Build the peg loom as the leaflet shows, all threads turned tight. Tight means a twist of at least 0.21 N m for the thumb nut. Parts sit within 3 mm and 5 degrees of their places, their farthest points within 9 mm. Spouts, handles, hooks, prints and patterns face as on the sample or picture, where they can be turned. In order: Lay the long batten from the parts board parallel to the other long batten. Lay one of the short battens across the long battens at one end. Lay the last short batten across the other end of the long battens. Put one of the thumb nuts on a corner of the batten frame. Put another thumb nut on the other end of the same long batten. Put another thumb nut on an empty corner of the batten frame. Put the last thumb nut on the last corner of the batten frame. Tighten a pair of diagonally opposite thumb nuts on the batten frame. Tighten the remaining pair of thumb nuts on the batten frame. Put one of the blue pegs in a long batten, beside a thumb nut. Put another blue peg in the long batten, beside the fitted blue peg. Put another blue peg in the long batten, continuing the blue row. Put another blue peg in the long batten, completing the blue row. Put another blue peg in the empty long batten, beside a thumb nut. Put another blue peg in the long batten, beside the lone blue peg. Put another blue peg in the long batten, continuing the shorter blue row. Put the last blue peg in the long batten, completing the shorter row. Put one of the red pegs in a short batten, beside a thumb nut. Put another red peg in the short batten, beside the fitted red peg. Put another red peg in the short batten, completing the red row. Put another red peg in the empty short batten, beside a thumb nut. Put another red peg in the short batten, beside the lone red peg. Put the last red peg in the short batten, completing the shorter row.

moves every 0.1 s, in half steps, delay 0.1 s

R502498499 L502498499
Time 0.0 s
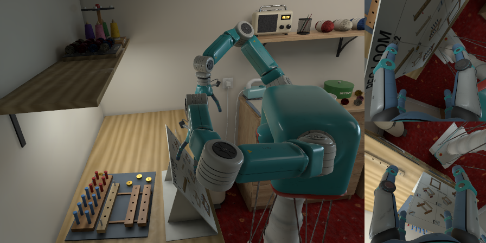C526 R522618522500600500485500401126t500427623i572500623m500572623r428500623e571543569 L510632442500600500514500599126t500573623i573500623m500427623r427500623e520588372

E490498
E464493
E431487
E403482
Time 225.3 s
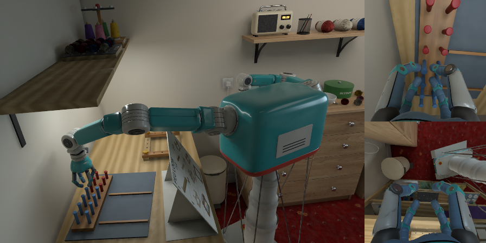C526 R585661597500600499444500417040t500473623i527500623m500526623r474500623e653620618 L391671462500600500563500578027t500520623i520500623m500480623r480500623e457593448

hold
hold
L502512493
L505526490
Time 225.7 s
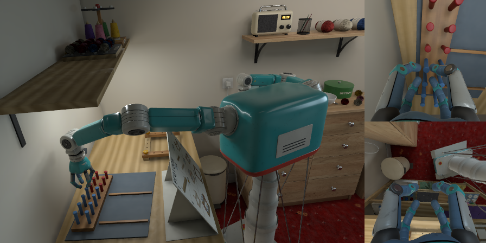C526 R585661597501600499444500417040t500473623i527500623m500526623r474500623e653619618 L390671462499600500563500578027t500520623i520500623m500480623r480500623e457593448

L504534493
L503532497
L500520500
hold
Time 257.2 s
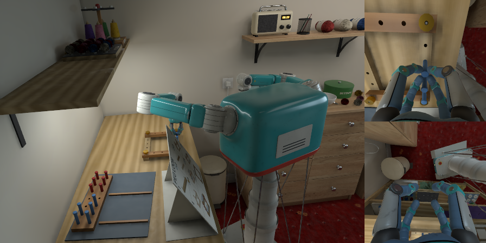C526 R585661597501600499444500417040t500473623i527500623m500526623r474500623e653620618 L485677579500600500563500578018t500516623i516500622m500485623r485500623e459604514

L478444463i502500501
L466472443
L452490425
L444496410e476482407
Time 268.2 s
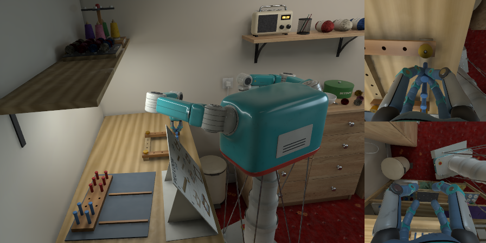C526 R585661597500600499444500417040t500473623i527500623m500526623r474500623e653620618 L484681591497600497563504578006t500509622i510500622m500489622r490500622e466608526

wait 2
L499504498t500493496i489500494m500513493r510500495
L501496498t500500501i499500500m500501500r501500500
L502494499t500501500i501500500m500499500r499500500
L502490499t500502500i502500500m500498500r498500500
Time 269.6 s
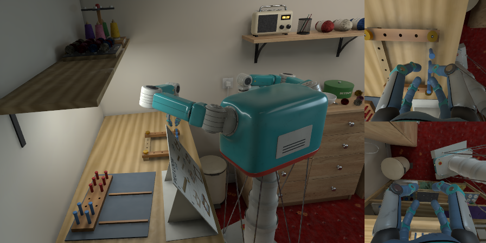C526 R585661597500600499444500417040t500473623i527500623m500526623r474500623e652620618 L479666583497600497563504578027t500520623i520500623m500479623r480500623e461598517

L444496404
L442498405499500498500
L442498405
L443498402
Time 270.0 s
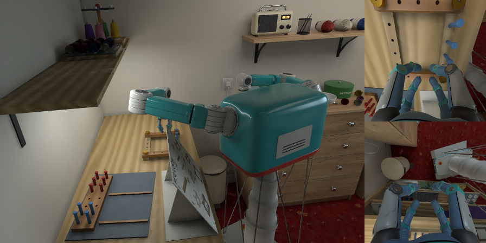C526 R585661597501600499444500417040t500473623i527500623m500526623r474500623e653620618 L467666563498600497563504578027t500520623i520500623m500479624r479500623e453596496

L443498402500500500500
L444498404e502480401
L442498405502500499500
L442496405
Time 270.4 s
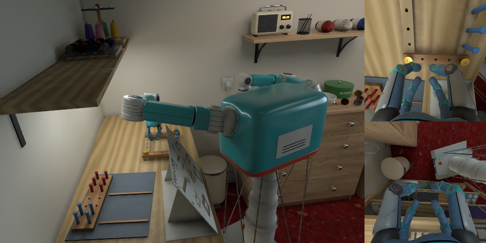C526 R585661597501600499444500417040t500473623i527500623m500526623r474500623e653620618 L455666542498600498563503578027t500520623i520500623m500479624r479500623e451593474

L444498404
L442498405
L442498405
L442498405
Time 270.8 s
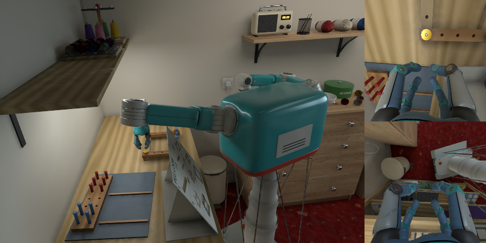C526 R585661597501600499444500417040t500473623i527500623m500526623r474500623e653620618 L442666522498600499563502578027t500520623i520500623m500479624r479500623e455589455

L442498405499500498500
L442498405
L442498405
L444498404500500500500
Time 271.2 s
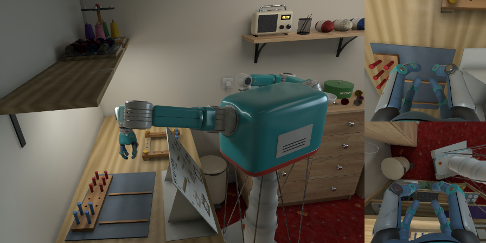C526 R585661597501600499444500417040t500473623i527500623m500526623r474500623e653620618 L430666501499600499563502578027t500520623i520500623m500479624r479500623e462586442

L444498404
L442498405502500499500e517498474
L443498407
L443498407
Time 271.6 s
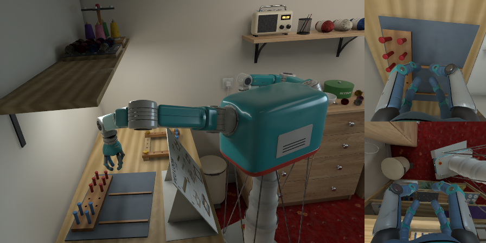C526 R585661597500600499444500417040t500473623i527500623m500526623r474500623e653620618 L417666480500600499563501578027t500520623i520500623m500479624r479500623e467584436

L442500405
L442498405500498500500
L442498405
L444500406
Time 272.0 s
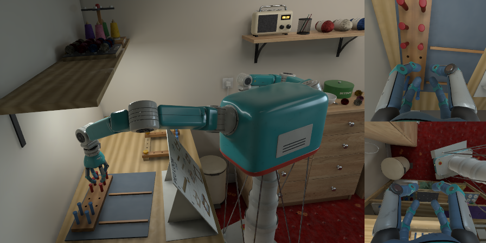C526 R585661597500600499444500417040t500473623i527500623m500526623r474500623e653620618 L404666460500600500562500578027t500520623i520500623m500479624r479500623e467585435

L449502413
L457510425
L470532450
L484552474
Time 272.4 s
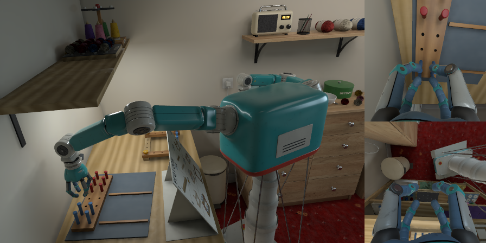C526 R585661597500600499444500417040t500473623i527500623m500526623r474500623e653620618 L394667441500600500562500578027t500520623i520500623m500479624r479500623e462589441

L492554488500500500500
L499542496
L502522499
L502506499
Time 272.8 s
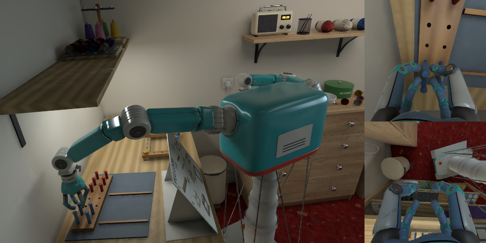C526 R585661597501600499444500417040t500473623i527500623m500526623r474500623e653620618 L391678438500600500562500578027t500520623i520500623m500479624r479500623e457595447

hold
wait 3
L501498502
hold
hold
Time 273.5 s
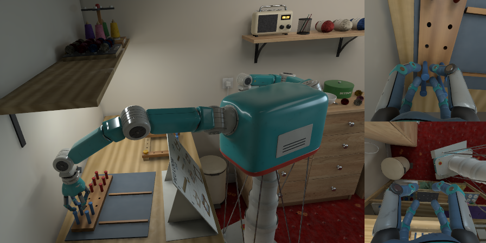C526 R585661597501600499444500417040t500473623i527500623m500526623r474500623e653620618 L391679438500600500562500578027t500520623i520500623m500479624r479500623e457595447

hold
L499498498500502500500t500496500i495500500m500506499r505500500
hold
L501498498t500496500m500506500r505500500
L501498498500498500500t500496500i495500500m500505500r505500500
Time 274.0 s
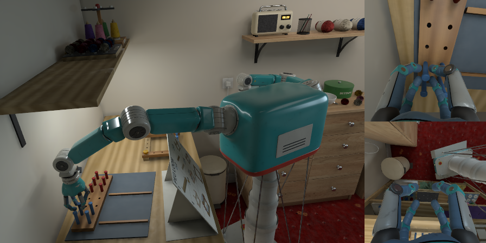C526 R585661597501600499444500417040t500473623i527500623m500526623r474500623e653620618 L391679438500600500563500578021t500517623i517500623m500483623r482500623e457596448

Lt500496500i495500500m500505500r505500500
Lt500496500i495500500m500505500r505500500
Lt500496501i495500500m500504500r505500500
L502494499t500497500i498500499m500502499r502500499
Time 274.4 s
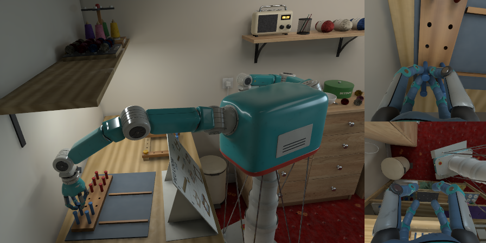C526 R585661597501600499444500417040t500473623i527500623m500526623r474500623e653620618 L391679438500600500562500578011t500513623i512500623m500488623r487500624e457596448

L500480500t500495497i490500495m500510495r510500495
L500462500t500489492i482500488m500518488r518500488
L503438503t500486491i479500486m500521486r522500486
L505426511t500486491i478500485m500522485r522500485
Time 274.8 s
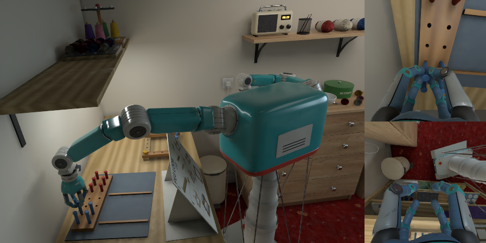C526 R585661597501600499444500417040t500473623i527500623m500526623r474500623e653620618 L391675438500600500562500578008t500511623i510500623m500490623r490500623e458594446

L515442529
L523466549t500486491
L533484574
L540492590
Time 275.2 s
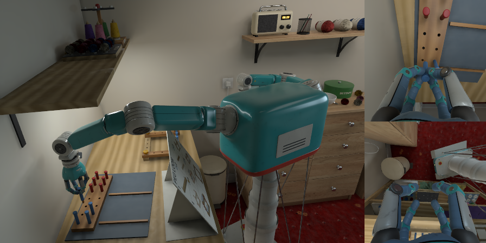C526 R585661597501600499444500417040t500473623i527500623m500526623r474500623e653620618 L394664444500600500562500578007t500511622i510500622m500491622r490500622e463587440

L544496597
L544498597
L544498597502502499500
L544498597
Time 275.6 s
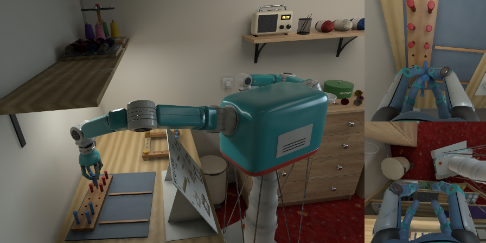C526 R585661597501600499444500417040t500473623i527500623m500526623r474500623e653620618 L403663465500600500562500578006t500510622i510500622m500491622r490500622e465585437

L545498599
L545498599
L546498597
L546496597
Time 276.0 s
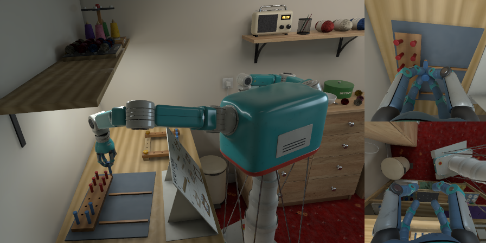C526 R585661597501600499444500417040t500473623i527500623m500526623r474500623e653620618 L412663486500600500563500578006t500510622i510500622m500491622r490500622e463585441

L544496597
L544498597
L544498597
L543498596
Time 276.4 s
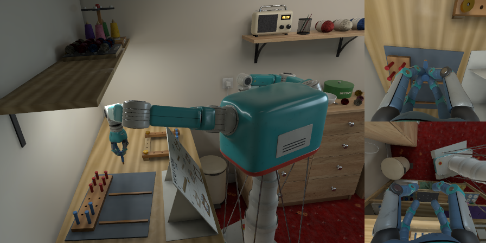C526 R585661597501600499444500417040t500473623i527500623m500526623r474500623e653620618 L422663508500600500563500578006t500510622i510500622m500491622r490500622e458588449

L544496597e478512565
L544496597
L544496597
L543498594
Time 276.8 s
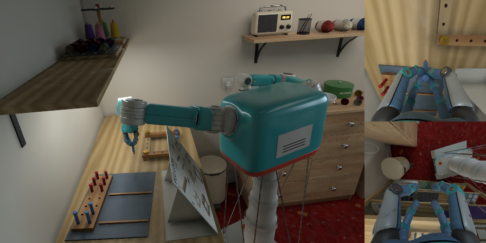C526 R585661597501600499444500417040t500473623i527500623m500526623r474500623e653620618 L431663529500600500563500578006t500510622i510500622m500491622r490500622e453591463

L541500586
L535506573
L524530551
L513552529
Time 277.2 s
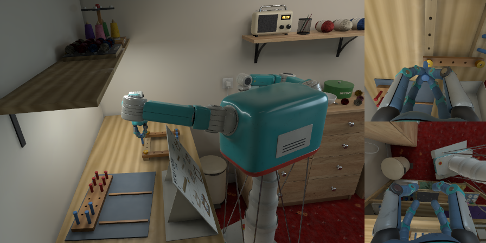C526 R585661597500600499444500417040t500473623i527500623m500526623r474500623e653620618 L440664548500600500563500578006t500510622i510500622m500491622r490500622e451594479

L507554510
L502540501
L501520498
L501504498
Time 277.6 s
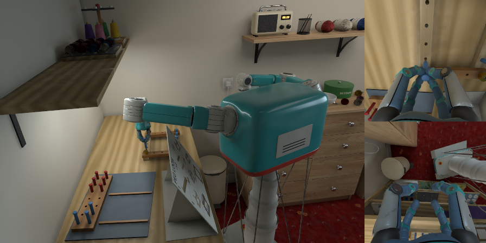C526 R585661597501600499444500417040t500473623i527500623m500526623r474500623e653620618 L441674553500600500563500578006t500510622i510500622m500491622r490500622e450599484

hold
hold
L501498502498502501500
L501500504496502501500
L502502501497500503500
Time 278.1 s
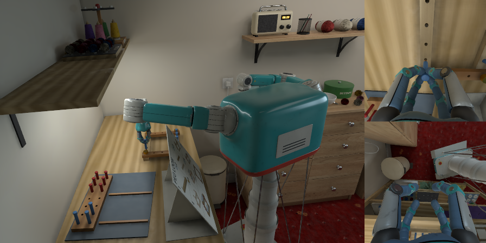C526 R585661597501600499444500417040t500473623i527500623m500526623r474500623e653620618 L441675553500600500563500578006t500510622i510500622m500491622r490500622e450600485

L500502500
L499504498498500501500
L501508498
L502512499
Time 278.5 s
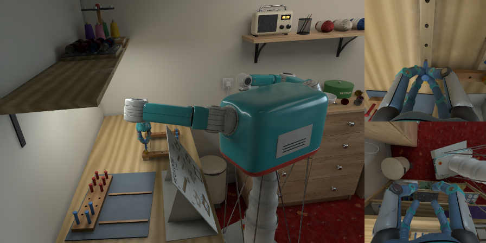C526 R585661597501600499444500417040t500473623i527500623m500526623r474500623e653620618 L441677553499600498563502577006t500510622i510500622m500491622r490500622e450600486

L502512499
L501514498
L499518498
L499520498
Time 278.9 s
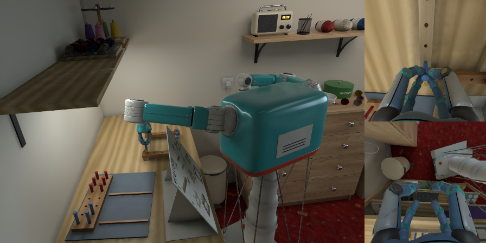C526 R585661597500600499444500417040t500473623i527500623m500526623r474500623e653620618 L442679553499600498563503577006t500510622i510500622m500491622r490500622e450602487

L501520498
L501514498
hold
hold
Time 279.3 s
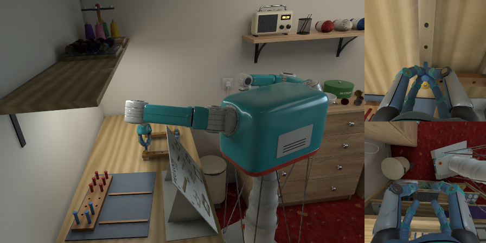C526 R585661597500600499444500417040t500473623i527500623m500526623r474500623e653620618 L442681553499600498563502578006t500510622i510500622m500491622r490500622e450603487

L499504498t500490494i483500490m500517490r516500490
L502496499t500496498i494500497m500506497r506500497e501492504
L502494499t500501500i501500500m500499500r499500500
L502490499t500502500i502500500m500498500r498500500
L501476498t500503500i503500500m500497500r497500500
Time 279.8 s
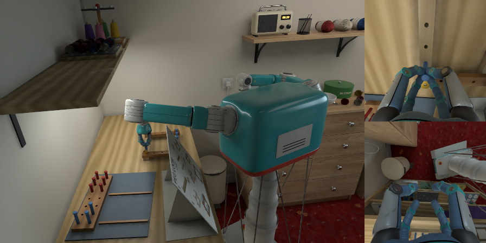C526 R585661597501600499444500417040t500473623i527500623m500526623r474500623e653620618 L442681553499600497563503577009t500511622i511500623m500489623r489500623e450601488

L499458498t500504499i503500499m500497499r497500499
L498438492t500507500i507500500m500493500r493500500
L495430483t500505501
L489446464
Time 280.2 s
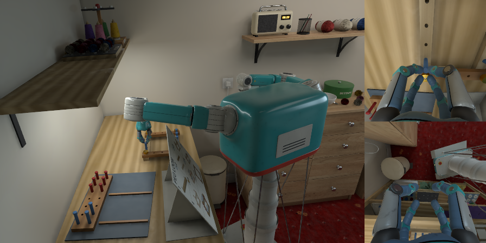C526 R585661597501600499444500417040t500473623i527500623m500526623r474500623e653620618 L441673553499600497563503577018t500517622i515500622m500485622r485500622e451598485

L483470443t500501501
L474488422
L468496407
L466498400502500499500
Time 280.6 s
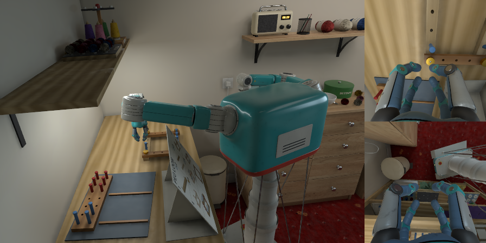C526 R585661597501600499444500417040t500473623i527500623m500526623r474500623e653620618 L438666542499600498563502577026t500520623i520500623m500480623r480500623e451594474

L467498397
L467498399
L466498400500498500500
L466498400
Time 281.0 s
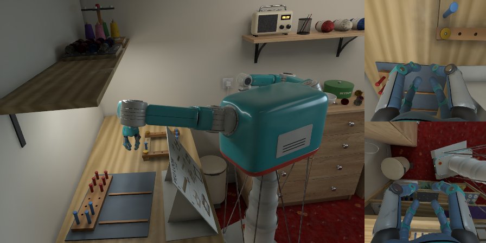C526 R585661597501600499444500417040t500473623i527500623m500526623r474500623e653620618 L430666520499600499563502577026t500520623i520500623m500480623r480500623e455590456

L467498399
L467498399
L466498400
L466498400
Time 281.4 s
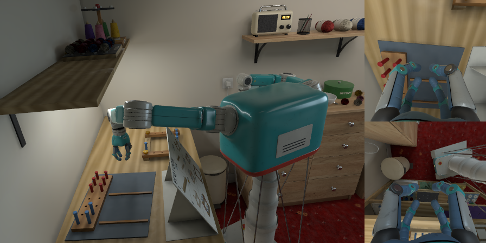C526 R585661597501600499444500417040t500473623i527500623m500526623r474500623e653620618 L423666498499600499563501578026t500520623i520500623m500480623r480500623e461586443

L466498400502500499500e526492463
L466498400e524496468
L466498400e520496475
L467498397e515496481
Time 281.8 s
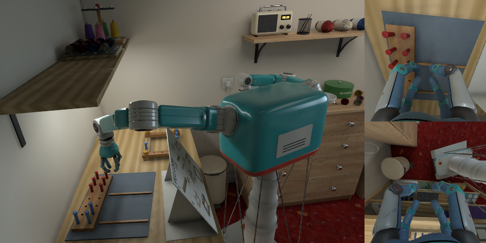C526 R585661597501600499444500417040t500473623i527500623m500526623r474500623e653620618 L415666477499600500563500578026t500520623i520500623m500480623r480500623e467584435

L466498400500500500500e511498486
L466498400e505502490
L467500404
L472504414500500500500
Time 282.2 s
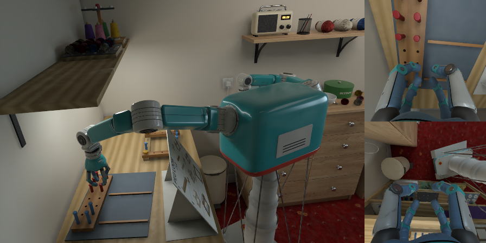C526 R585661597500600499444500417040t500473623i527500623m500526623r474500623e653620618 L408666455500600500562500578026t500520623i520500623m500480623r480500623e470583431

L476512428
L484534453
L492554475
L498552492
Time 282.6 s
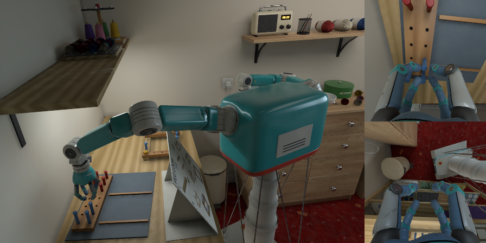C526 R585661597500600499444500417040t500473623i527500623m500526623r474500623e653620618 L403670439500600500562500578026t500520623i520500623m500480623r480500623e468585433

L499538498
L502520499
hold
hold
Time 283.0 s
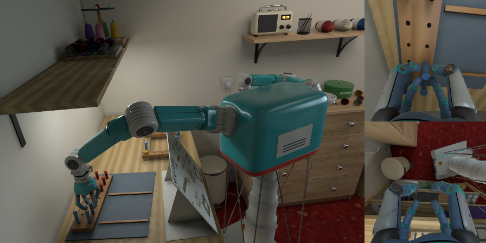C526 R585661597501600499444500417040t500473623i527500623m500526623r474500623e653620618 L402678438500600500563500578026t500520623i520500623m500480623r480500623e465588437

hold
L499498498t500495500i495500500m500505500r505500500
hold
Lt500495500i495500500m500505500r505500500
Lt500495500i495500500m500505500r505500500
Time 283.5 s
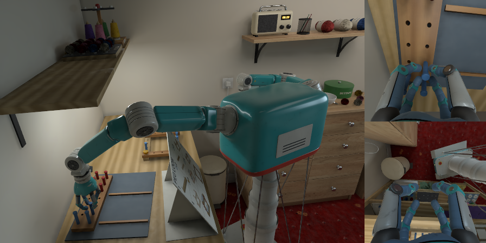C526 R585661597501600499444500417040t500473623i527500623m500526623r474500623e653620618 L402679438500600500562500578020t500517623i518500623m500483623r482500623e465588437

Lt500495500i495500500m500505500r505500500
Lt500495500i495500500m500505500r505500500
Lt500499499i498500499m500502499r502500499
L500496500t500493496i490500495m500510494r510500495
